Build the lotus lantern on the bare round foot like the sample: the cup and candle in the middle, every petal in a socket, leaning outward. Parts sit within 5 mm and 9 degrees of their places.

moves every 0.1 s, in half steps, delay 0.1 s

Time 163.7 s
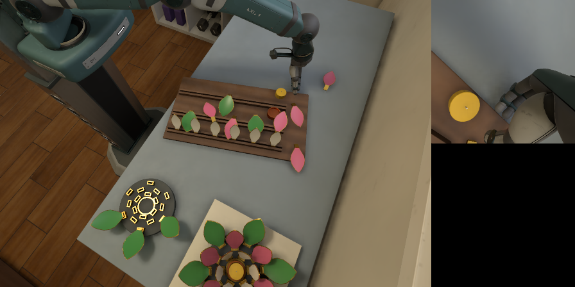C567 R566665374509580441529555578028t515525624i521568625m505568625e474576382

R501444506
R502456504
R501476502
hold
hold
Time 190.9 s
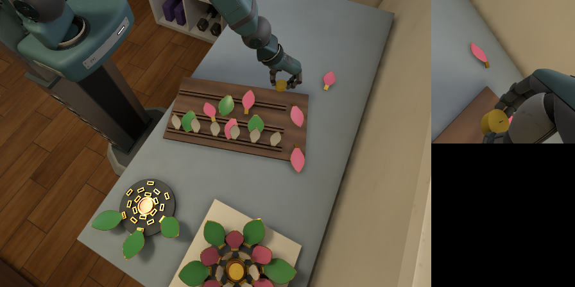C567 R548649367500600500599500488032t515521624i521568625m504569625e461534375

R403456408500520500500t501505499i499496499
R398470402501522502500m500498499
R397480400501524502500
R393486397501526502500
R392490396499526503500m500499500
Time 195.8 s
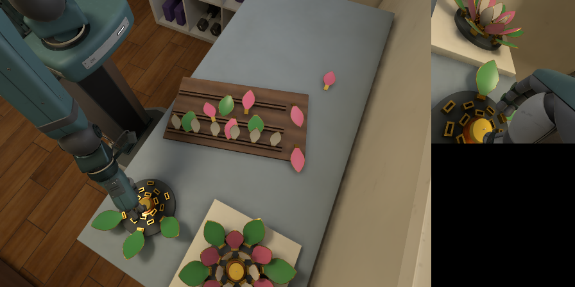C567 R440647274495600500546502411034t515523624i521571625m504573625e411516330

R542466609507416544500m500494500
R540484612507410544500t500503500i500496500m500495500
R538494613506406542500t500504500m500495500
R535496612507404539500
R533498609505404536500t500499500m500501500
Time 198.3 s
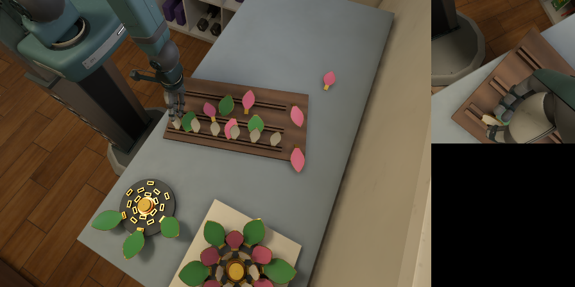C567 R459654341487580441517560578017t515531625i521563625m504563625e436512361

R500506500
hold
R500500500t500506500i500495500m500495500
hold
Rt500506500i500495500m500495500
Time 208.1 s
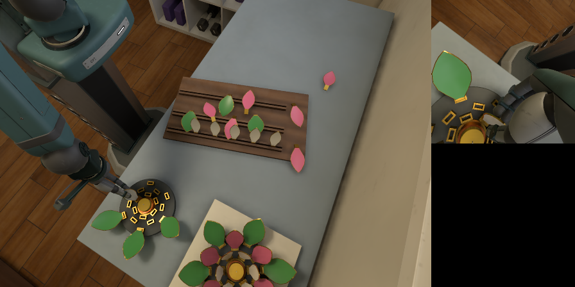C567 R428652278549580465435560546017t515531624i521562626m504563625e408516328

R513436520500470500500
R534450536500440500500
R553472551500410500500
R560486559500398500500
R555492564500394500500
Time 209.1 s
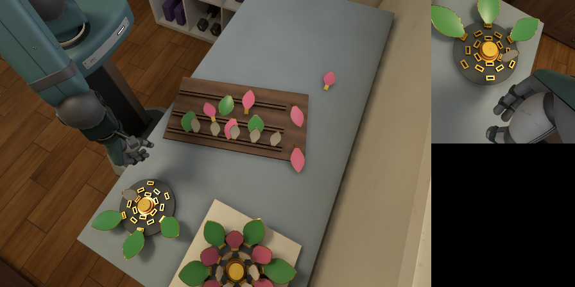C567 R446637306543580542444560443018t515530624i521563626m504564625e411505346

R528498562500394500500
R523498558500394500500
R518500553500394500500
R518500549500396500500
R518500545501396502500
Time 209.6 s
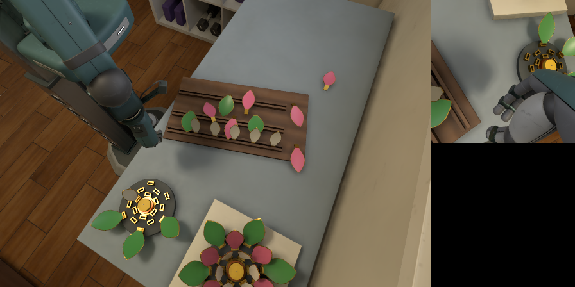C567 R451637323489580559515560421018t515530624i521563626m504564625e416504352

R517500538501394502500
R516500535500394500500
R518500531500396500500
R521500527500396500500
R524500521500396500500
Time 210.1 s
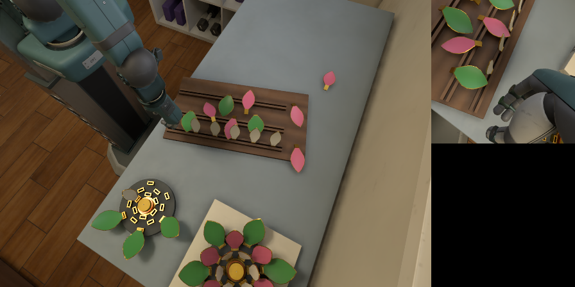C567 R454637332445580524573560468018t515530624i521563626m504564625e421505357

R528500519500396500500
R533502517500396500500
R538502517500394500500
R544502516500394500500
R547504516500396500500
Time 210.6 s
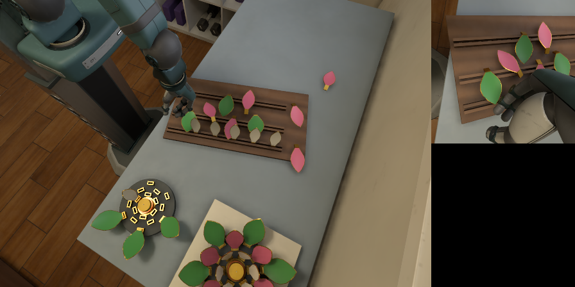C567 R462637335449580468568560542018t515530624i521563626m504564625e427506362

R549508517500400500500
R548514516500412500500
R530532505500446500500
R509544495500480500500
R499532494
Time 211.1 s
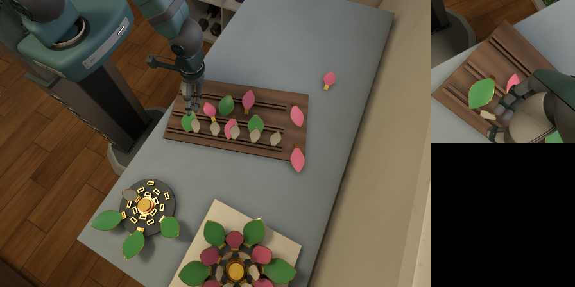C567 R475641338487580441517560578018t515530624i521563626m504564625e434509365

hold
R498500501
hold
R500502500
R504516503
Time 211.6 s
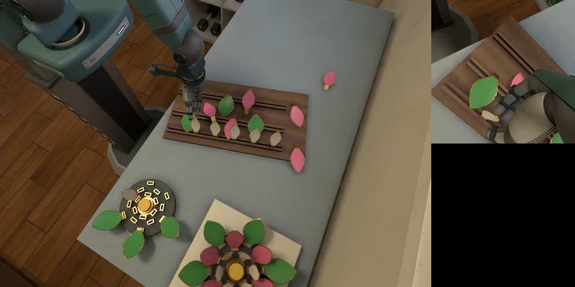C567 R475645337487580441516560578018t515530624i521563626m504564625e436511363

R505532506500502500500
R506538504
R502534499
R500530496
R497528495
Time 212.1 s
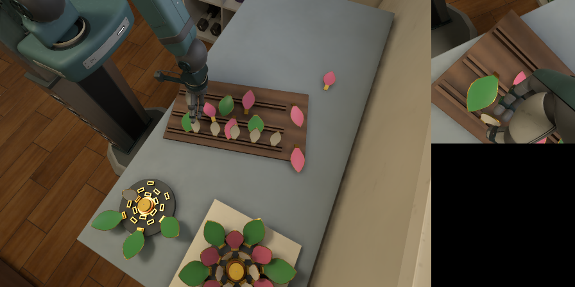C567 R476652338487580441517560578018t515530624i521563626m504564625e441516362

R498518496
hold
hold
Rt500505500i500494500m500495500
hold
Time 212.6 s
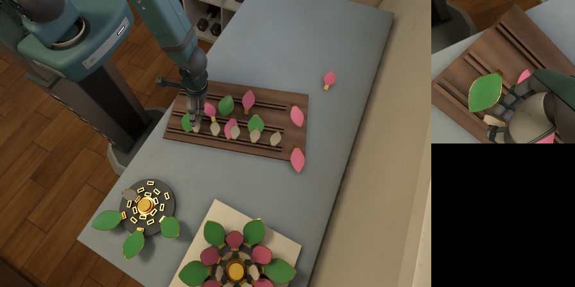C567 R476656337487580441517560578018t515530624i521563626m504564625e444518360

Ri500494500m500495500
Rt500504500i500494500m500495500
Rt500503500i500494500m500495500
Rt500503500i500494499m500495500
Rt500499500i500498499m500495500
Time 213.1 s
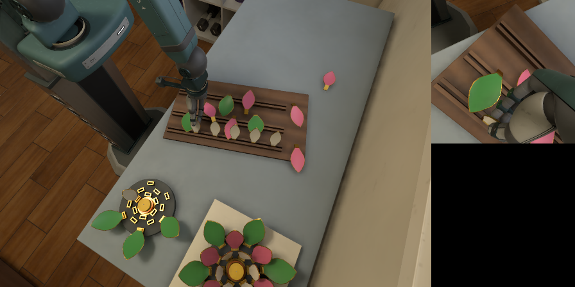C567 R476656337487580441517560578005t515536624i521555626m504556625e444518360

Rt500502499i500496498m500499499
Rt501507498i499494498m500499499
Rt501510497i499493498
Ri499494498
R500496500m500498498
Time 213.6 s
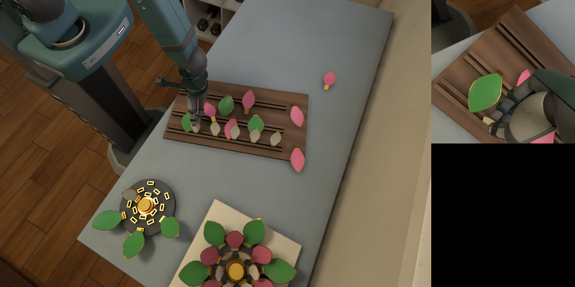C567 R476656337487580441517560578002t516537624i521553626m504555625e444518360

R500490500t500504499
R500484500m500498499
R499480498
R499476498
R500474500
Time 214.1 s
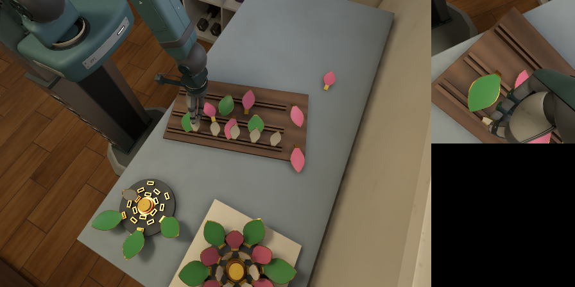C567 R476653337487580441517560578000t516538624i521552625m504554625e442516361

R500482500t500504499
hold
hold
hold
R497474499500504500500i500497499
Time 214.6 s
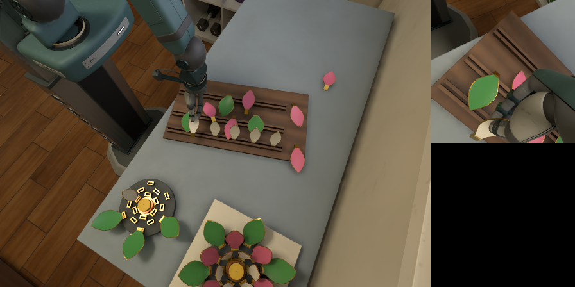C567 R476649337487580441517560578000t515539624i521551625m504554625e440514362

R493444495500512500500
R473418482500534500500
R454406472500560500500
R439414464500582500500t500506498m500498499
R432434459500594500500
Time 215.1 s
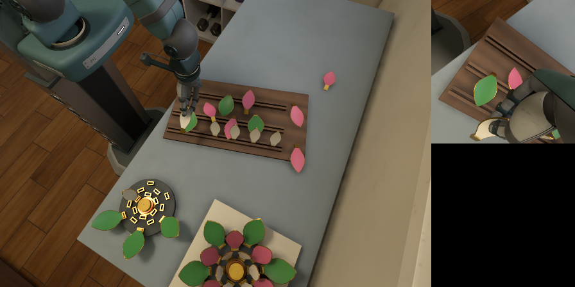C567 R470634334473580446536560571000t515538624i521551625m504554625e427505364

R433454458501600502500m500497499
R440468457501602502500
R444476457500602500500
R447482458500602500500
R452488455500600500500
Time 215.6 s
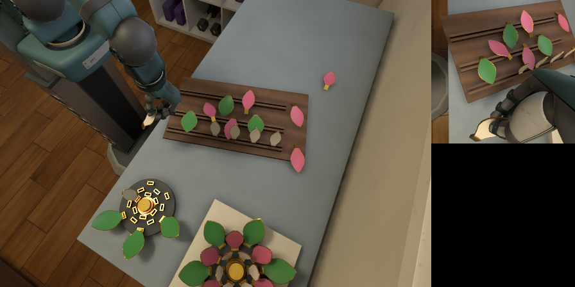C567 R452622325441580488578560516000t515538624i521551625m504553625e413500363

R456492453500600500500
R460494449500600500500
R460496444500600500500
R462500439500600500500
R462502434500602500500
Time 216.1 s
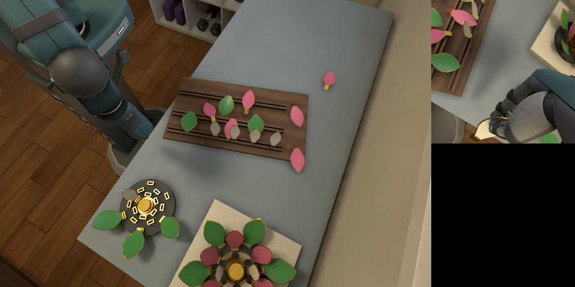C567 R441619313455580540559560447000t515538624i521551625m504553625e407500357

R462504430500600500500
R459506424500600500500
R456510419497600499500
R454514416497600499500
R452518412500600500500
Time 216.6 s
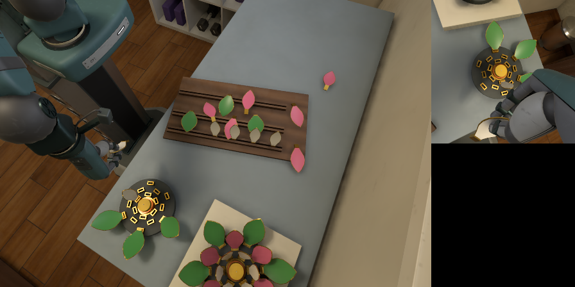C567 R432620295505580560492561421000t515538624i521551625m504553625e403502348

R449524409500600500500
R445532411498594501500
R446540417497586499500
R453552430498574501500
R463560445500558500500m500497498
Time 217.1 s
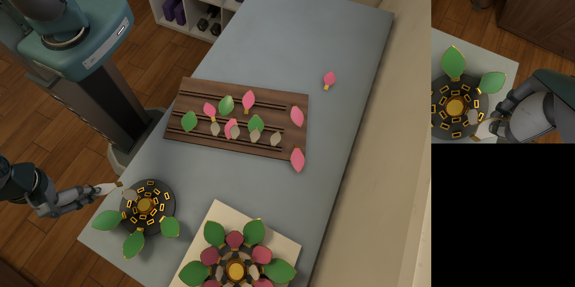C567 R420627271550580534434560455000t515538624i521551625m504553625e398510334

R476566463498538501500
R487564480497520499500
R499556494498508501500
R504546500
R508536503
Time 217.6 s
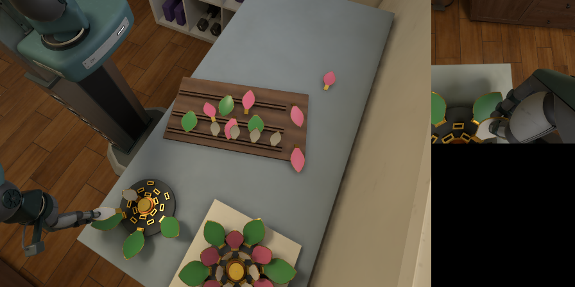C567 R414644261558580517423560478000t515538624i521551625m504553624e397520322

R511526503
R513520504
R511516503
R505510502500500500500
hold
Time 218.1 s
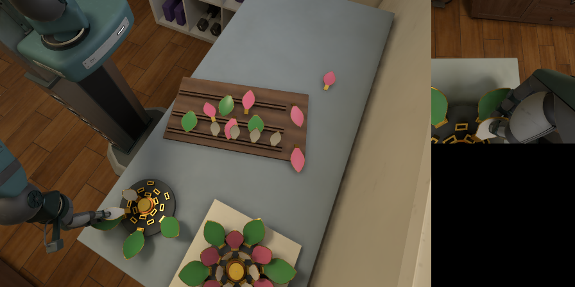C567 R417651262558580517423560478000t515538624i521551625m504553624e399524319

hold
hold
R501502497500496500500
R504504494500490500500
R503506492500488500500
R503506492500488500500
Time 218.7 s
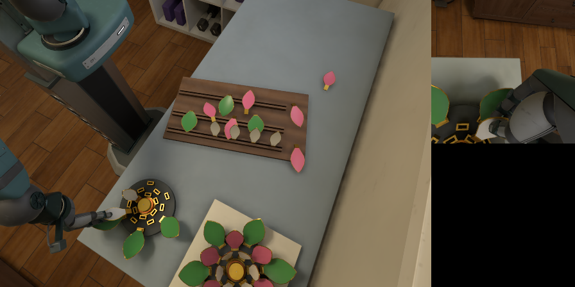C567 R417652261557580518424560476000t515538624i521551625m504553624e399524318

R504508495
R507510501
R508510503
R507508505
R507506505
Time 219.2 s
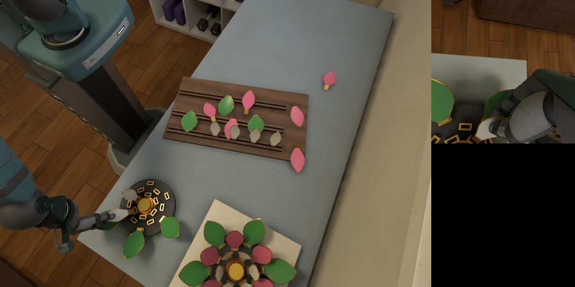C567 R419654261556580522425560472000t515538624i521551625m504553624e400527317

R506502504
R509496504
R513492507
R517490507
R517492507
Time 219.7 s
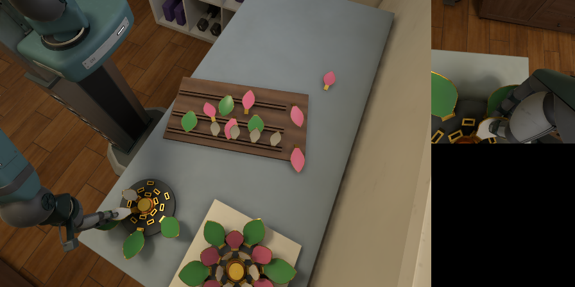C567 R421654262556580521425560472000t515538624i521552625m504553624e401526317

R520494508
R520496508
R518500509
R515504508
R511506503
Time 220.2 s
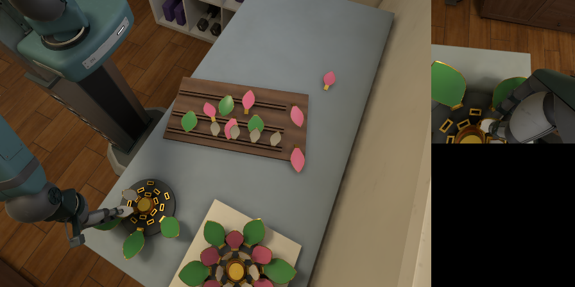C567 R425652264556580521425560472000t515537624i521551625m504552624e403524319

R505508502
hold
hold
hold
R500490500
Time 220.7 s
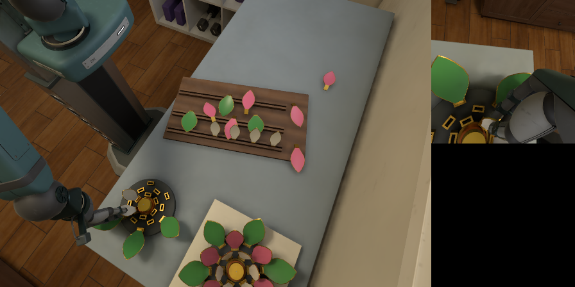C567 R427653264556580521425560472000t515537624i521551625m504552624e404525319

R500478500
R497474499
R492476497
R483482493
R478490489500498500500
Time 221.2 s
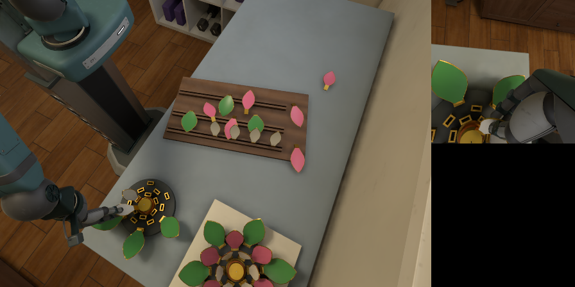C567 R426648264556580521425560472000t515538624i521551625m504552624e403522321

R485496492
R494500496
hold
hold
R495506498
R488514495
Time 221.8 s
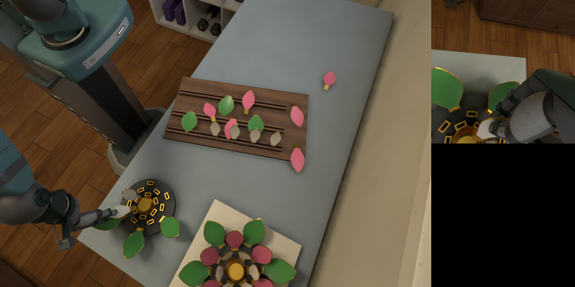C567 R423647262556580522426560471000t515538624i521551625m504552624e401522321

R485516492500498500500
R485516492
R486516494500498500500
R488516495
R496514497
